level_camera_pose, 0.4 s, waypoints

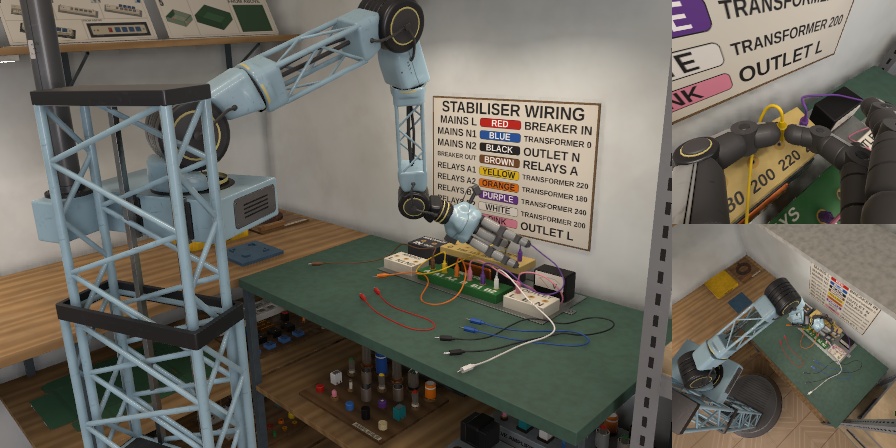R 424 541 1564, 88 47 5, 6 0 -100, 3, tips 0 -16 160, 30 94 177, 0 10 161, -30 94 176. Camera 1505, -1 29 96, 100 5 0
R606635641588547505506500400003t500500500i500500500m500500500r500500500

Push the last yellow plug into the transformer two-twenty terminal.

R606637641589544506506502400000t500510494m500486492r500499501
